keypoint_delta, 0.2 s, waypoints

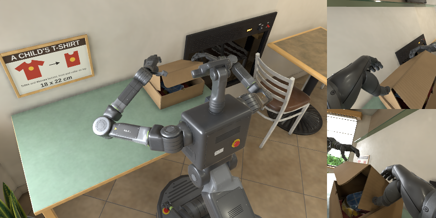R 255 977 1367, -82 51 -27, -57 -75 33, 69, tips 15 5 124, 21 89 125, 4 89 125, -13 90 122, -27 90 109. L 12 881 1197, 31 77 56, -1 59 -81, 62, tips 15 -9 125, 21 -85 126, 4 -86 125, -13 -88 122, -28 -89 109. Base. Camera 1157, 3 71 70, 100 -4 0

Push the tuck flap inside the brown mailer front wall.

R500500500498497502503504499t501500500i500500500m500500500r500501500l500501500 L545479506478510489474513502t500502500i500500500r500500500l500499501 B500500500
